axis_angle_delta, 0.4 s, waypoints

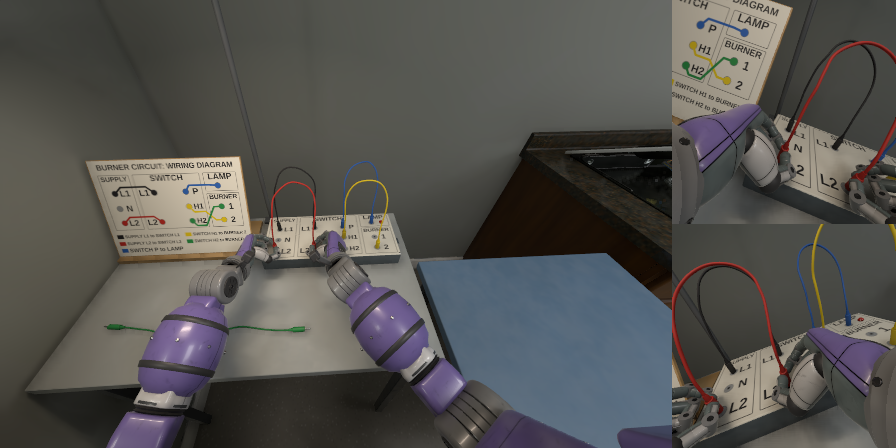R 558 41 58, 45 66 -61, 86 -49 10, 0, tips 21 37 106, 18 58 108, 6 45 63, -10 43 55. L 558 141 58, 44 -66 -61, -86 -50 -8, 0, tips 20 -36 106, 19 -57 108, 6 -45 63, -10 -43 56. Base. Head -3 44. Camera 116 -5 571, 72 -4 -69, -5 -100 0

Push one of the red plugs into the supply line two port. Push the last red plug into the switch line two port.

right position: -0.2 0.0 -1.3; rotation: -0.18 0.97 -0.13 0.7; thumb: -0.2 1.6 -1.0; index: 0.4 -1.8 -1.2; middle: 0.0 0.0 0.0; ring: 0.0 0.0 0.0
left position: -0.3 -0.1 -1.4; rotation: 0.66 0.75 0.01 2.6; gripper: 0.0; thumb: -0.1 -1.8 -1.0; index: 0.4 1.8 -1.2; middle: 0.0 0.0 0.0; ring: 0.0 0.0 0.0
base: 0.0 0.0 0.0
head: 0.1 -0.1
